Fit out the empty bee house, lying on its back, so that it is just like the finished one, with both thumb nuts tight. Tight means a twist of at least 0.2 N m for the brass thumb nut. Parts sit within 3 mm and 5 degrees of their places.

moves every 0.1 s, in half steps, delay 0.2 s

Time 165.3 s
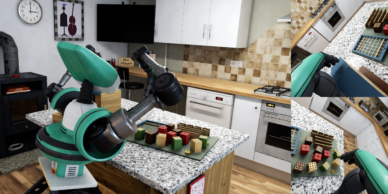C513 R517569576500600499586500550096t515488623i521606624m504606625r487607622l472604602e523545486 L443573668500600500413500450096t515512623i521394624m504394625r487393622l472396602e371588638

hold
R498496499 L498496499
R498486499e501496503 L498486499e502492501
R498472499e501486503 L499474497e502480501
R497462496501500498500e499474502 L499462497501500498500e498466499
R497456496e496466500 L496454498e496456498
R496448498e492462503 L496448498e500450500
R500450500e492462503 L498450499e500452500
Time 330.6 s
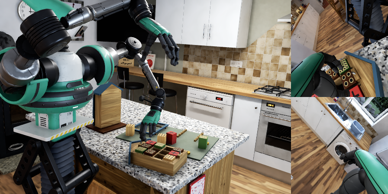C513 R513519473499600500589500455096t515488623i521606624m504606625r487607622l472604602e438500424 L510620565502600498548501588058t515491624i524418626m506418625r490459559l479461553e480515628

L550498585502484501500t500499500r500499503l500500502
L550500585502484501500r500500502
L545504580502484501500r500500502l501500502
L541508571504486502500
L530518552502490501500l500500502
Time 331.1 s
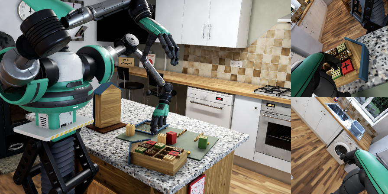C513 R513519473499600500589500455096t515488623i521606624m504606625r487607622l472604602e438500424 L523618587500600499534501594064t515493624i524413626m507414625r490460565l478461557e477514630

L519526534502492501500
L510520516l500500501
hold
hold
L498498499
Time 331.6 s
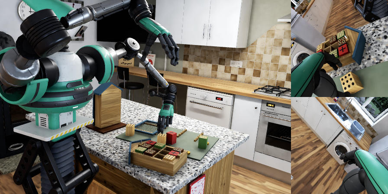C513 R513519473499600500589500455096t515488623i521606624m504606625r487607622l472604602e438500424 L529623597499600500527500596064t515493624i524413626m507414625r490460566l478461560e479519630

L498502499t500497500i500502500m500503500
L500512500t500495500i500504500m500505500
L500522500502498501500t500495500i500504500m500505500
L500528500t500495500i500505500m500505500
L498530499t500496500i500505500m500505500
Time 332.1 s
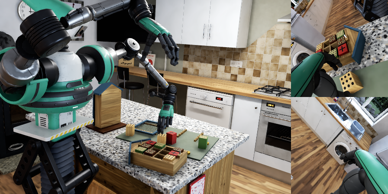C513 R513519473499600500589500455096t515488623i521606624m504606625r487607622l472604602e438500424 L529624597500600500527500596058t515489624i524416626m506418625r490460566l479461560e479521631

L498524499t500496500i500505500m500505500
L500516500t500496500i500505500m500505500
L500510500t500496500i500506500m500505500
L500506500t500496500i500506500m500505500
L500504500t500496500i500506500m500505500
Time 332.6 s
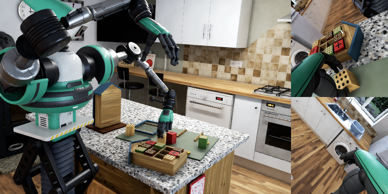C513 R513519473499600500589500455096t515488623i521606624m504606625r487607622l472604602e438500424 L529630597499600501526499597044t515483624i524424626m506425625r490460566l479461560e480525631

Lt500500499i500501500m500501500
Lt500493499i499503499m500503499l500500499
L500498500t501486498i499506499m500506498r500500497l501500497
L500496500t501481497i499508498m500508497
L500490500r500500497l501499497
L501470498500502500500t501482496i499510498m499510497r500500497l501500497
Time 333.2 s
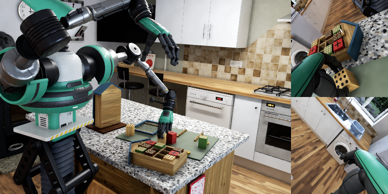C513 R513519473499600500589500455096t515488623i521606624m504606625r487607622l472604602e438500424 L529631597499600501526499597038t515481624i524428626m507428625r490460564l479461558e480526631

L504448497500504500500l500500498
L519428494500506500500r500500497l500500498
L535422488500508500500
L555430478500510500500r500499497l500499498e506518501
L570446465499512502500
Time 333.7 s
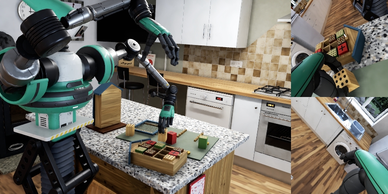C513 R513519473499600500589500455096t515488623i521606624m504606625r487607622l472604602e438500424 L531619596500600501529499596038t515481624i524429625m506429625r491460560l479460554e479519630

L573466455499510502500
L568480453500508500500r499499498l500499499
L549488437500508500500e523646476
L525494417500508500500e527608462
L494494403501510498500
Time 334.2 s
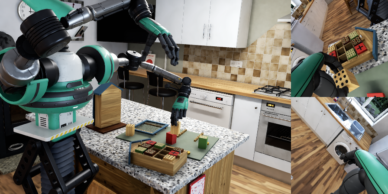C513 R514519473499600500589500455096t515488623i521606624m504606625r487607622l472604602e438500424 L548609586499600501538500593038t515481624i524429625m506429625r490458557l478459552e485548628

L460498409499510497500
L440502422499510497500r500499499l500499499
L433512436498510499500
L444524455497508501500
L462534473499506502500
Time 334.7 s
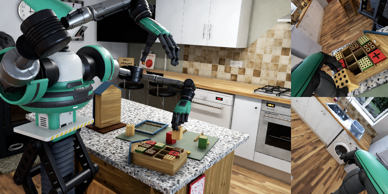C513 R513519473499600500589500455096t515488623i521606624m504606625r487607622l472604602e438500424 L542609564500600502546499589038t515481624i524429625m506429625r490458556l478458551e486553626

L482528487
L494514495
hold
hold
L500498500498502499500
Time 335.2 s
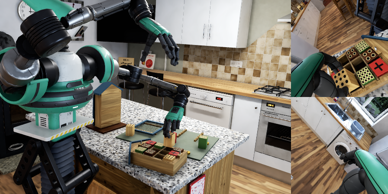C513 R513519473499600500589500455096t515488623i521606624m504606625r487607622l472604602e438500424 L535615559499600501549499587038t515481624i524429625m506429625r490457555l478458551e485554626

L500500500500504500500
L499504497
L499510497
L500516500500502500500
L500518500
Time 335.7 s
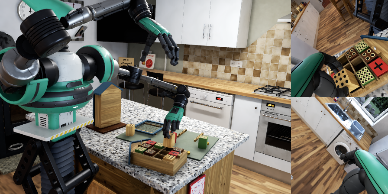C513 R513519473499600500589500455096t515488623i521606624m504606625r487607622l472604602e438500424 L535615558499600501550499586038t515481624i524429625m506429625r490457555l478458551e485555626

L500518500500500500500
L500520500
L500526500
L498534499
L498540499
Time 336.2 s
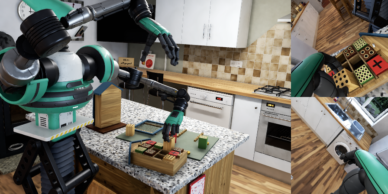C513 R513519473499600500589500455096t515488623i521606624m504606625r487607622l472604602e438500424 L535621558499600501551499586038t515481624i524429625m506429625r490457555l478458551e486558625

L500540500
L500534500
L500520500
hold
L500500500
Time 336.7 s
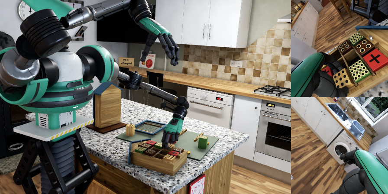C513 R513519473499600500589500455096t515488623i521606624m504606625r487607622l472604602e438500424 L535631558499600501551500586038t515481624i524429625m506429625r490457555l478458551e485563623

hold
Lt500486498i499507499m500507499
L500498500t500495500i500502500m500502500
L500496500t500501500i500499500m500499500
L500496500t500501500
L500490500t500501500i500498500m500498500
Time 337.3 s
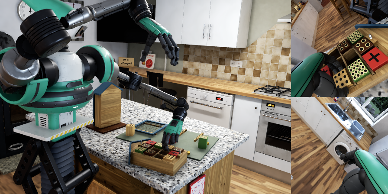C513 R513519473499600500589500455096t515488623i521606624m504606625r487607622l472604602e438500424 L535631558499600501551499586040t515483625i524428626m506428626r490457555l478458551e485563623

L501470507500502500500t500502500i500498500m500498500
L502450519500504500500t500505500i500493500m500493500r500501502l500501501
L508446548500508500500t500510500i500488500m500488500r500503503l501503503
L512456579500510500500t500508500r500502506l500501504
L516472599500510500500t500504500r500501504l501502504
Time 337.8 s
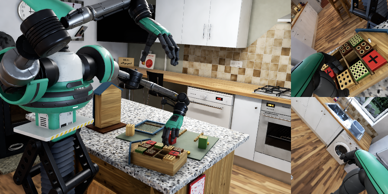C513 R513519473499600500589500455096t515488623i521606624m504606625r487607622l472604602e438500424 L536622563499600501554499584054t515489625i524420626m506420626r490459557l478459552e485556626

L517486606500510500500r500500503l501501505
L518496609499512502500i500499500m500499500r500499504
L518500609500512500500
L515502605502510501500r500500502l500500502
L515506596502510501500r500500502
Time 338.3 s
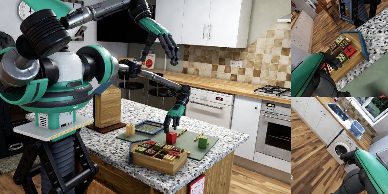C513 R513519473499600500589500455096t515488623i521606624m504606625r487607622l472604602e438500424 L540618591500600500562500579064t514493625i524414626m506414626r490459564l479461558e484546629

L511518572500508500500
L506528547502506501500r500500501
L503522521502504501500
L502508505
L500500500
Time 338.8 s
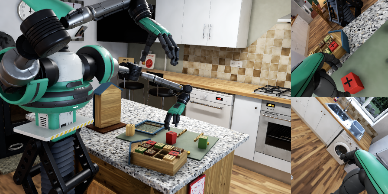C513 R513519473499600500589500455096t515488623i521606624m504606625r487607622l472604602e438500424 L543622608499600500566501575064t515493625i524414626m506414626r490460566l479461560e484551628

hold
L498502499t500498500i500502500m500503500
L499512497503500499500t500496500i500504500m500505500
L498524495m500505500
L498530495t500496500i500504500m500505500
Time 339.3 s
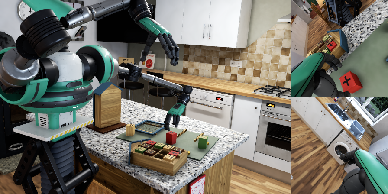C513 R513519473499600500589500455096t515488623i521606624m504606625r487607622l472604602e438500424 L543623608499600501567500575060t515491625i524416626m506417626r490460566l479461560e485552627

L501530498t500496500i500505500m500506500
L500524500t500496500i500505500m500506500
L500518500t500496500i500505500m500506500
L500512500t500496500i500506500m500506500
L500506500t500496500i500506500m500506500
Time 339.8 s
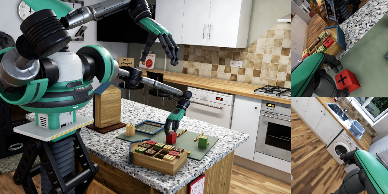C513 R513519473499600500589500455096t515488623i521606624m504606625r487607622l472604602e438500424 L543630607499600501567499575046t515485625i524423626m506426626r490460566l479461560e485556626

L499502502t500495500i500506500m500506500
Lt500500499i500506500m500500499
Lt500496499i500502499m500503498
L500498500t501489499i499504499m500506498r500500498l500500498
L500496500t502481497i499506498m500508498r500500497l501500497
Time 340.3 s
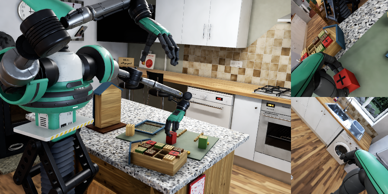C513 R513519473499600500589500455096t515488623i521606624m504606625r487607622l472604602e438500424 L543631607500600501567499575040t515485624i524430626m506429625r490460566l479461560e485557625

L500490500t502480496i499508498m500509497r500500497
L501470498500498500500i499509498m500510497r500500497l501499497
L504446493r500500497
L512430475500496500500r500500497l500500498
L525426454500494500500t501482497r500500497l500500498
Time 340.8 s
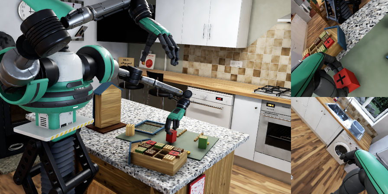C513 R513519473499600500589500455096t515488623i521606624m504606625r487607622l472604602e438500424 L543625607500600502566499575038t515482624i524429625m507430625r490460561l479460555e485553627

L532436434500494500500
L536450417499494502500r500499497l500499498
L535466406500494500500
L527476400498494499500
L514484398498494499500t501481496r499499499l500499499
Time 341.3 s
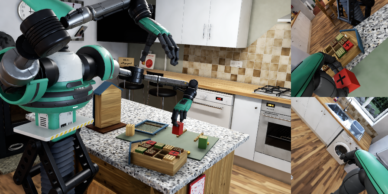C513 R513519473499600500589500455096t515488623i521606624m504606625r487607622l472604602e438500424 L551611589499600502562499579038t515482624i524430625m507430625r490459557l479460552e490557622

L500490395500494500500
L484494396500492500500e509528478
L469498400498492499500r500498499
L454500408498494499500
L441498416498494499500
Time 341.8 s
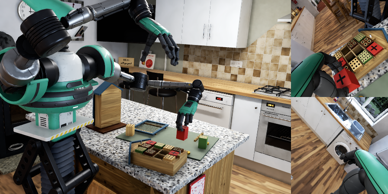C513 R513519473499600500589500455096t515488623i521606624m504606625r487607622l472604602e438500424 L550608562499600502557499582038t515482624i524430625m507430625r490458556l478459551e494564615

L429498423497494501500
L422502433497494501500
L419508443497494501500
L424516452499494502500
L442528467499494502500
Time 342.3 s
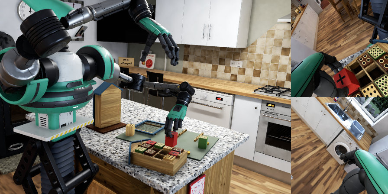C513 R513519473499600500589500455096t515488623i521606624m504606625r487607622l472604602e438500424 L532609542500600501552499585038t515482624i524430625m507430625r490457556l478459551e490564619

L464534482
L483524494
hold
hold
hold
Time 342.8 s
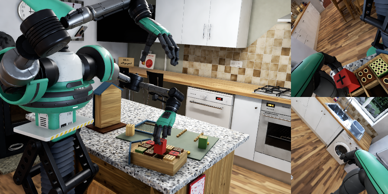C513 R513519473499600500589500455096t515488623i521606624m504606625r487607622l472604602e438500424 L523615537499600501550500587038t515482624i524430625m507430625r490457556l478459551e487565620

L499504497499502497500
L500508496498504495500
L499514497497504496500
L500516500
L500518500
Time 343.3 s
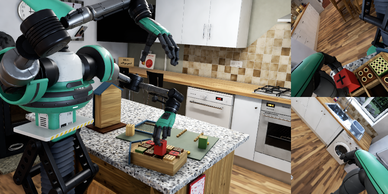C513 R513519473499600500589500455096t515488623i521606624m504606625r487607622l472604602e438500424 L523616536501600500552500586038t515482624i524430625m507430625r490457556l478459551e487565620

L500518500
L498522499
L500528500
L500534500
L500538500
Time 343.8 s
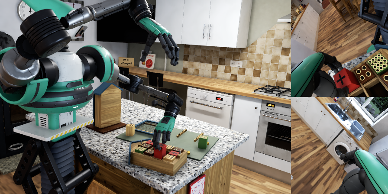C513 R513519473499600500589500455096t515488623i521606624m504606625r487607622l472604602e438500424 L523622536501600499552500585038t515482624i524430625m507430625r490457556l478459551e486567620

L500538500
L500534500
L500520500
hold
L498500499501500498500
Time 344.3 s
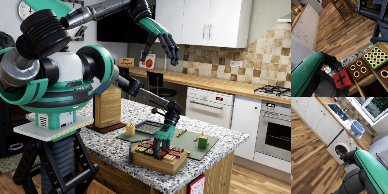C513 R513519473499600500589500455096t515488623i521606624m504606625r487607622l472604602e438500424 L523631536501600499552500586038t515482624i524430625m507430625r490457556l478459551e486571618

hold
hold
L500498500t500486498i500507499m499507498
Lt500495500i500502500m500502500
L500496500t500501500i500499500m500499500
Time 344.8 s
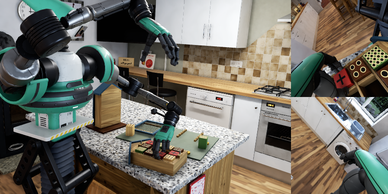C513 R513519473499600500589500455096t515488623i521606624m504606625r487607622l472604602e438500424 L523631536502600500552500585038t515482624i524430625m507430625r490457556l478459551e486571618

L502490501500498500500t500501500
L506470501500490500500t500501500i500498500m500498500
L517450502500482500500t500502500i500498500m500498500
L538448503500472500500t500505500i500493500m500493500r500501501l500501501e500486509
L558460504499464502500t500509500i500488500m500487500r500500503l500501504e505496498
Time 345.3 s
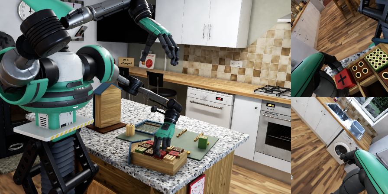C513 R513519473499600500589500455096t515488623i521606624m504606625r487607622l472604602e438500424 L525625537502600500546499589043t515485625i524427626m507427626r490457556l478459551e486568620

L572474508499462502500i500489500m500488500r500501504l500501503
L577484511500462500500t500504500r500503505l501501506
L578492514500462500500r500502506
L578496518500462500500l501501504
L574498525500462500500t500499500r500500502
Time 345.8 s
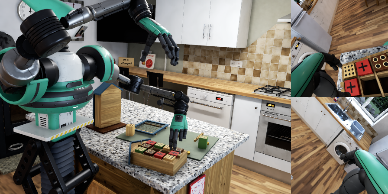C513 R513519473499600500589500455096t515488623i521606624m504606625r487607622l472604602e438500424 L543619539501600500514500599064t515493625i524415626m507414626r490460562l478461558e488568618

L572498531501462498500r500500502
L569498536501462498500
L569500541501462498500
L565500545501462498500
L560500551500460500500
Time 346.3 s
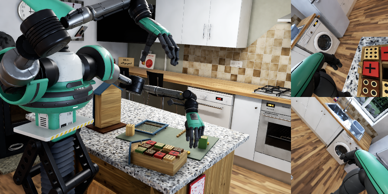C513 R513519473499600500589500455096t515488623i521606624m504606625r487607622l472604602e438500424 L562619547500600501478500598064t515493625i524414626m507414626r490460566l479461559e490568616

L554500558500460500500
L550500562501462498500
L544498566501462498500
L540498569500462500500
L534500572500462500500
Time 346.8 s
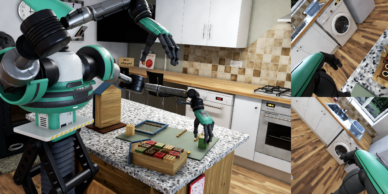C513 R513519473499600500589500455096t515488623i521606624m504606625r487607622l472604602e438500424 L576619563500600501445500584064t515493625i524414626m507414626r490460566l479461559e490565618

L528500574502462501500
L523500576502462501500
L520498577501462498500
L516502577501462498500
L512506575500462500500
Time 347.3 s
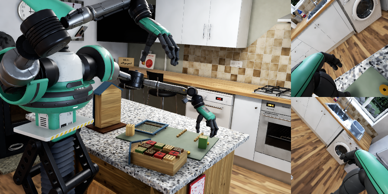C513 R513519473499600500589500455096t515488623i521606624m504606625r487607622l472604602e438500424 L584619583500600501420499560064t515493625i524414626m507414626r490460566l479461559e487559623

L509516560500468500500e487500509
L505524540500476500500e484548492
L500522522502484501500e484556488
L498510513e491532491
hold
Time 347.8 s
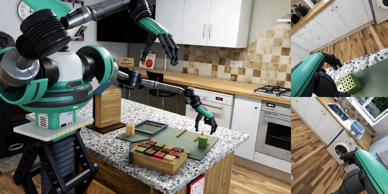C513 R513519473499600500589500455096t515488623i521606624m504606625r487607622l472604602e438500424 L586623596499600500407499537064t515493625i524414626m507414626r490460566l479461559e483564624

hold
hold
hold
L502512496498500499500t500497500i500504500m500505500
L504526495497500501500t500496500
L504534497497500501500t500496500i500504500m500505500
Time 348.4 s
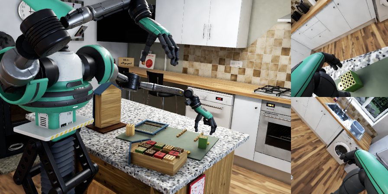C513 R513519473499600500589500455096t515488623i521606624m504606625r487607622l472604602e438500424 L586623597499600501407499536064t515493625i524414626m507414626r490460566l479461559e483565623

L501530498t500496500i500505500m500506500
L498524499t500496500i500505500m500506500
L500516500t500496500i500505500m500506500
L499510502t500496500i500506500m500506500
L500508500t500496500i500506500m500506500
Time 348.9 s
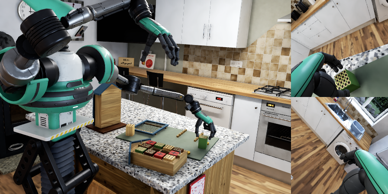C513 R513519473499600500589500455096t515488623i521606624m504606625r487607622l472604602e438500424 L587630596499600500407499536049t515486625i524422626m507423626r490460566l479461559e484569621

Lt500496500i500506500m500506500
L500502500t500500499i500506500m500501500
Lt500497500i499502500m500503499
L497498501t501489499i499504499m499505498r500500499l500500499
L498494499t501482497i499506498m499508497r500500497l501500497
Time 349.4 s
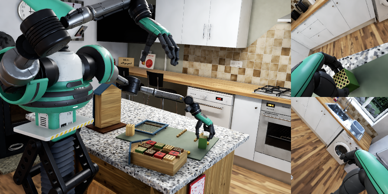C513 R513519473499600500589500455096t515488623i521606624m504606625r487607622l472604602e438500424 L587632596499600500407499536041t515485624i524430626m507429626r490460566l479461559e484570620

L500488500500502500500t501481496i499508498m499509497
L497468501500510500500t501480496i499510498m500510497r500500497l501499497
L493448501500518500500r500500497l501500497
L479436503500528500500t501481497l500500498
L464436505500534500500r500500497l500500498
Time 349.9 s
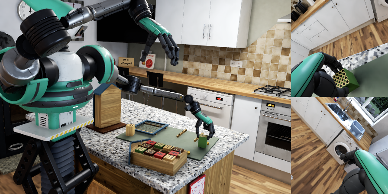C513 R513519473499600500589500455096t515488623i521606624m504606625r487607622l472604602e438500424 L586627596499600500409499541038t515482624i524430626m506430625r490460562l479461556e483567622

L449446504500538500500
L437456501499538502500t501481496r500499497l500499498e464484529
L430466497499538502500
L428474496499538502500
L426480493499538502500r500499499l500499499
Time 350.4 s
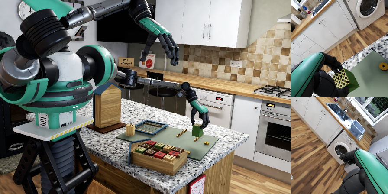C513 R513519473499600500589500455096t515488623i521606624m504606625r487607622l472604602e438500424 L574613597499600500426499567038t515483625i524430626m506430625r490459558l479460553e475561630

L424486487499538502500
L426490482500538500500
L428494474499538502500r499499499l500499499
L431496464499540502500
L435498459499540502500
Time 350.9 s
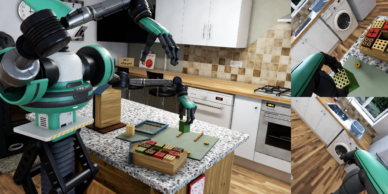C513 R513519473499600500589500455096t515488623i521606624m504606625r487607622l472604602e438500424 L555609593500600500453500588038t515483624i524430626m506430625r490458557l478459552e465567632

L441500453499538502500
L444500446499538502500
L451500441501538503500
L458500435499538502500
L466500432500538500500
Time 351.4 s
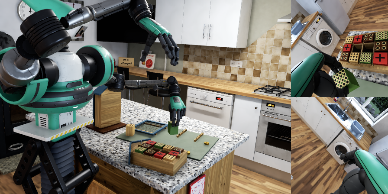C513 R513519473499600500589500455096t515488623i521606624m504606625r487607622l472604602e438500424 L539609581500600500487500599038t515483624i524430626m506430625r490458556l478458551e462568632

L473498429500538500500
L478498427500538500500
L481500426497536501500
L486504429497534501500
L490508437498532499500e559478475
